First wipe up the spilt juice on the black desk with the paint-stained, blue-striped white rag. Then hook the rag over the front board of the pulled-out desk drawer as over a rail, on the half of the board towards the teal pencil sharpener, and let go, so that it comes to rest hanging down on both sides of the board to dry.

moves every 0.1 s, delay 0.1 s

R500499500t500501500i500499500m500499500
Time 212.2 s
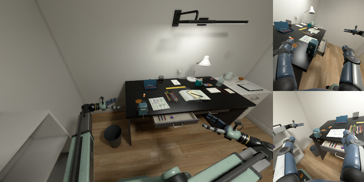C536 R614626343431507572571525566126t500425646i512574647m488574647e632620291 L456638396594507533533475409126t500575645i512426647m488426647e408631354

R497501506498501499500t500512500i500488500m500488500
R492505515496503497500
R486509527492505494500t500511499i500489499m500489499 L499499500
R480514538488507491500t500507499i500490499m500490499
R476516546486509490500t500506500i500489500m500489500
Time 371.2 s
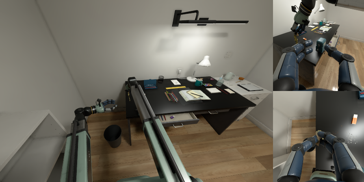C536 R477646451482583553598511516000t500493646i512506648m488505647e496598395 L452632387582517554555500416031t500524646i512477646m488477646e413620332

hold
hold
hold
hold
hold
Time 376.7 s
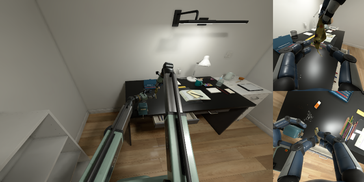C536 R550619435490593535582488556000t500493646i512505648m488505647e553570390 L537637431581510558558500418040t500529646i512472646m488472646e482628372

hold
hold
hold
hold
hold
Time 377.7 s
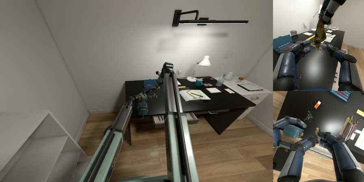C536 R550619435490593535582488556000t500493646i512505648m488505647e553570390 L537637431581510558558500418040t500529646i512472646m488472646e481628371

hold
hold
hold
hold
hold
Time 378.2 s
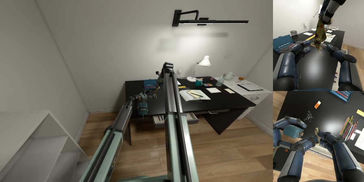C536 R550619435490593535582488556000t500493646i512505648m488505647e553570390 L537637431581510558558500418040t500529646i512472646m488472646e481628371

hold
hold
hold
hold
hold
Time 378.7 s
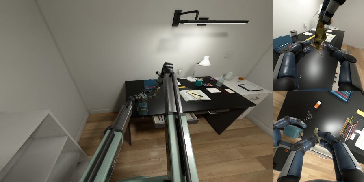C536 R550619435490593535582488556000t500493646i512505648m488505647e553570390 L537637431581510558558500418040t500529646i512472646m488472646e481628371

hold
hold
hold
hold
hold
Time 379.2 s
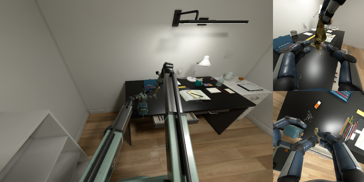C536 R550619435490593535582488556000t500493646i512505648m488505647e553570390 L537637431581510558558500418040t500529646i512472646m488472646e481628371

hold
hold
hold
hold
hold
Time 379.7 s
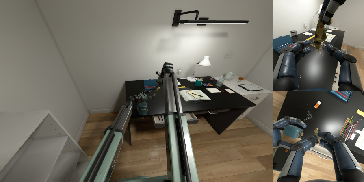C536 R550619435490593535582488556000t500493646i512505648m488505647e553570390 L537637431581510558558500418040t500529646i512472646m488472646e481628371

hold
hold
hold
hold
hold
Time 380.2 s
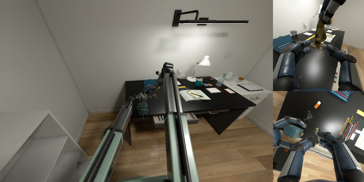C536 R550619435490593535582488556000t500493646i512505648m488505647e553570390 L537637431581510558558500418040t500529646i512472646m488472646e481628371

hold
hold
hold
hold
hold
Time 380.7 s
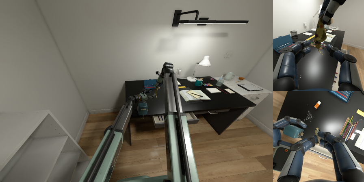C536 R550619435490593535582488556000t500493646i512505648m488505647e553570390 L537637431581510558558500418040t500529646i512472646m488472646e481628371

hold
hold
hold
hold
hold
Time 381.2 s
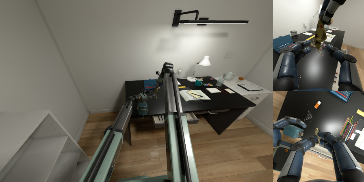C536 R550619435490593535582488556000t500493646i512505648m488505647e553570390 L537637431581510558558500418040t500529646i512472646m488472646e481628371

hold
hold
hold
L504508503
L509516507
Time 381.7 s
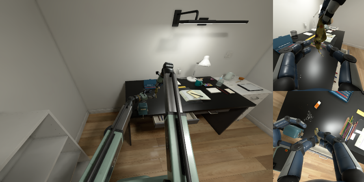C536 R550619435490593535582488556000t500493646i512505648m488505647e553570390 L537637431581510558558500418040t500529646i512472646m488472646e481628371

L514524510
L516524512
L517520512
L517515512
L517509512
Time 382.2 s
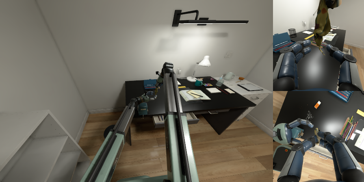C536 R550619435490593535582488556000t500493646i512505648m488505647e553570390 L543646436581510558558500418040t500529646i512472646m488472646e486636376

L516506511
L511503508
hold
hold
hold
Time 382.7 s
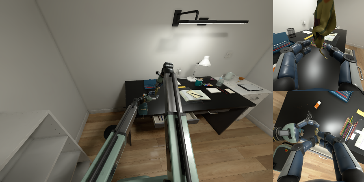C536 R550619435490593535582488556000t500493646i512505648m488505647e553570390 L548649439581510558558500418040t500529646i512472646m488472646e491638380

hold
hold
hold
hold
hold
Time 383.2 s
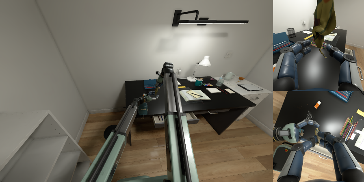C536 R550619435490593535582488556000t500493646i512505648m488505647e553570390 L548649439581510558558500418040t500529646i512472646m488472646e492638380

hold
hold
L499497499
L499495498t500495500i500504500m500504500
L499495498
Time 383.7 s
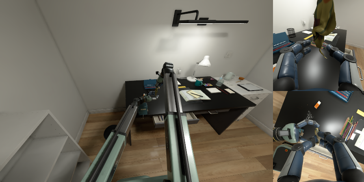C536 R550619435490593535582488556000t500493646i512505648m488505647e553570390 L548649439581510558558500418040t500529646i512472646m488472646e491638380

Lt500495500i500504500m500504500
Lt500495500i500504500m500504500
Lt500495500i500504500m500504500
Lt500495500i500504500m500504500
Lt500495500i500504500m500504500
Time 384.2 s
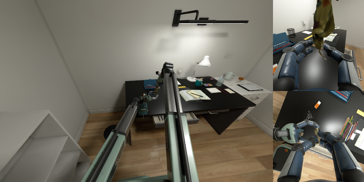C536 R550619435490593535582488556000t500493646i512505648m488505647e553570390 L548648439581510558558500418026t500521646i512478646m488478646e491638380

Lt500495500i500504500m500504500
Lt500495500i500504500m500504500
Lt500495500i500504500m500504500
Lt500495500i500504500m500504500
Lt500495500i500504500m500504500
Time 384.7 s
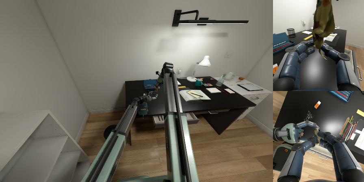C536 R550619435490593535582488556000t500493646i512505648m488505647e553570390 L548648439581510558558500418013t500514645i512484646m488483646e491638380

Lt500495500i500504500m500504500
Lt500495500i500504500m500504500
Lt500495500i500504500m500504500
Lt500495500i500499500m500499500
Lt500495500
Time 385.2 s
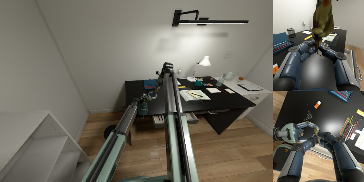C536 R550619435490593535582488556000t500493646i512505648m488505647e553570390 L548648439581510558558500418000t500506646i512489646m488489646e491638380

Lt500499500i500501500m500501500
Lt500497498i500504499m500504499
Lt500495496i500507498m500507498
Lt500493496i500507498m500507498
hold
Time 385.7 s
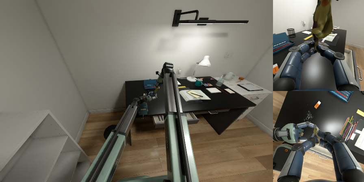C536 R550619435490593535582488556000t500493646i512505648m488505647e553570390 L548648439581510558558500418000t500502644i512492645m488490646e491638380

hold
hold
hold
hold
hold
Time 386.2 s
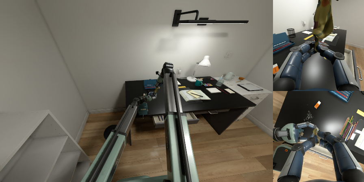C536 R550619435490593535582488556000t500493646i512505648m488505647e553570390 L548648439581510558558500418000t500501643i512494645m488491646e491638380

Li500503499m500505498
hold
hold
hold
hold
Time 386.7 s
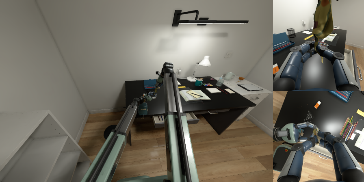C536 R550619435490593535582488556000t500493646i512505648m488505647e553570390 L548648439581510558558500418000t500500643i512493645m488493645e491638380

hold
hold
Lt500504501i500498500m500498500
Lt500515502i500491501m500491501
Lt500519502i500486501m500486501
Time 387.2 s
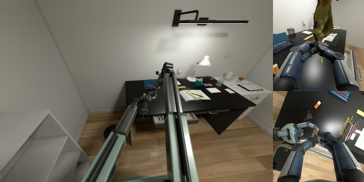C536 R550619435490593535582488556000t500493646i512505648m488506647e553570390 L548648439581510558558500418000t500501643i512493645m488492645e491638380

Lt500519502
Lt500511501
hold
hold
L499498499
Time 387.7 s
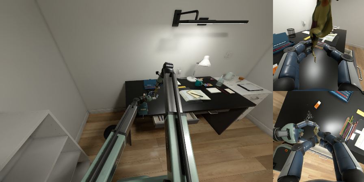C536 R550619435490593535582488556000t500493646i512505648m488506647e553570390 L548648439581510558558500418026t500522646i512479646m488479646e491638380

L498495499
L497492498
L497490498
L497491498
L498493498
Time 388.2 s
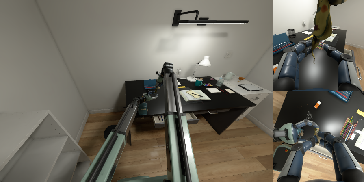C536 R550619435490593535582488556000t500493646i512505648m488506647e553570390 L547646438581510558558500418026t500522646i512479646m488479646e491636379

hold
hold
hold
hold
hold
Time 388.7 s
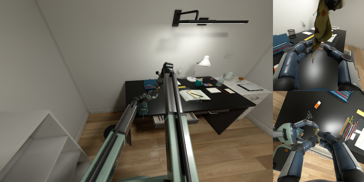C536 R550619435490593535582488556000t500493646i512505648m488506647e553570390 L547645438581510558558500418026t500522646i512479646m488479646e490635379

hold
hold
hold
hold
hold
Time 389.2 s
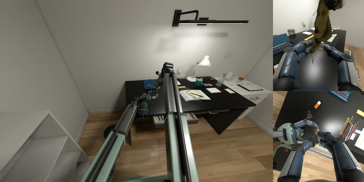C536 R550619435490593535582488556000t500493646i512505648m488506647e553570390 L547645438581510558558500418026t500522646i512479646m488479646e490635379

hold
Lt500495500i500504500m500504500
hold
Lt500495500i500504500m500504500
Lt500495500i500505500m500504500
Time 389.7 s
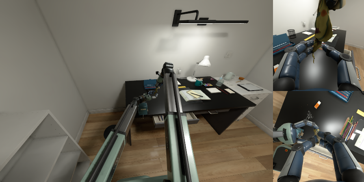C536 R550619435490593535582488556000t500493646i512505648m488506647e553570390 L547645438581510558558500418019t500518646i512482646m488482646e490635379

Lt500495500m500504500
Lt500495500i500505500m500504500
Lt500495500i500505500m500504500
Lt500495500i500505500m500504500
Lt500495500i500505500m500504500
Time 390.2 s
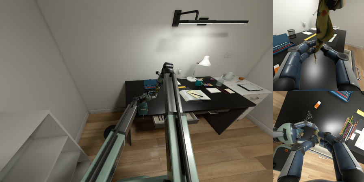C536 R550619435490593535582488556000t500493646i512505648m488506647e553570390 L547645438581510558558500418006t500511646i512488647m488487646e490635379

Lt500495500i500505500m500504500
Lt500495500i500505500m500505500
Lt500495500i500505500m500505500
Lt500495500i500505500m500505500
Li500506500m500505500
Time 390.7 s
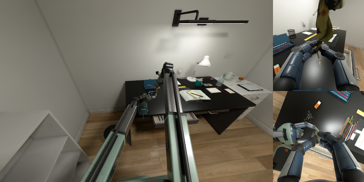C536 R550619435490593535582488556000t500493646i512505648m488506647e553570390 L547645438581510558558500418000t500504646i512494647m488493647e490635379

Lm500505500
Li500503499m500504500
Lt500494497i500505497m500504498
Lt500490495i500508496m500506497
Lt500488494i500509496m500508496
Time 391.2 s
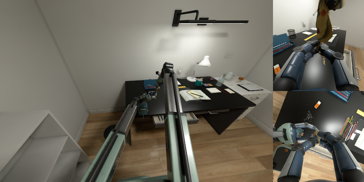C536 R550619435490593535582488556000t500493646i512505648m488506647e553570390 L547645438581510558558500418000t500504647i512497647m488496647e490635379

hold
hold
hold
hold
hold
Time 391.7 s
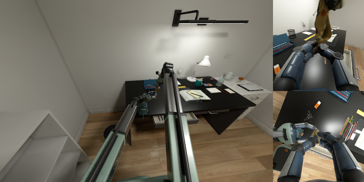C536 R550619435490593535582488556000t500493646i512505648m488506647e553570390 L547645438581510558558500418000t500502646i512497647m488497647e490635379

hold
hold
hold
hold
hold
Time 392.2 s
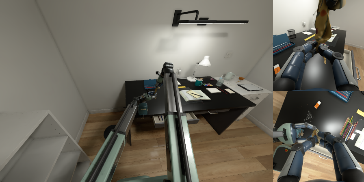C536 R550619435490593535582488556000t500493646i512505648m488506647e553570390 L547645438581510558558500418000t500502646i512497647m488497647e490635379

hold
hold
hold
hold
hold
